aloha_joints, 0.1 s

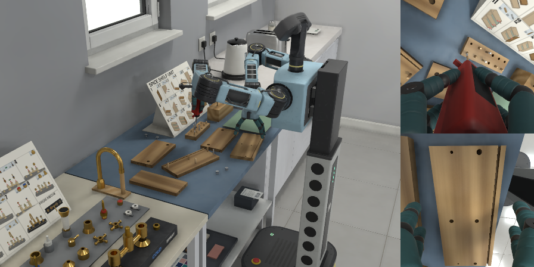R joints 98 17 -106 131 -93 75 105, 253 -10 887, 0 0 -100, -99 -14 0, 112, tips 19 -66 131, 19 66 131, -19 66 131, -19 -66 131. L joints 114 42 -105 108 -76 69 3, 482 92 1021, 19 -24 -95, 47 -83 30, 15, tips 21 16 129, 19 -16 129, -19 -16 129, -19 19 130. Torso joints 671. Base. Camera -466 1940 1869, 41 -81 -43, -89 -45 0
[1.994, 0.740, -1.829, 1.885, -1.331, 1.211, 0.055, 0.14, 0.021, 0.016, 0.129, 0.019, -0.016, 0.129, -0.019, -0.016, 0.129, -0.019, 0.019, 0.130, 1.712, 0.304, -1.849, 2.286, -1.624, 1.305, 1.828, 1.00, 0.019, -0.066, 0.131, 0.019, 0.066, 0.131, -0.019, 0.066, 0.131, -0.019, -0.066, 0.131, 0.671, 0.000, 0.000, 0.000]

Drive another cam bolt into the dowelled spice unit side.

[1.977, 0.735, -1.839, 1.887, -1.352, 1.190, 0.063, 0.00, 0.019, -0.008, 0.116, 0.020, 0.022, 0.104, -0.018, 0.022, 0.104, -0.018, -0.021, 0.104, 1.712, 0.304, -1.849, 2.287, -1.625, 1.304, 1.829, 1.00, 0.019, -0.066, 0.131, 0.019, 0.066, 0.131, -0.019, 0.065, 0.131, -0.019, -0.066, 0.131, 0.671, 0.000, 0.000, 0.000]
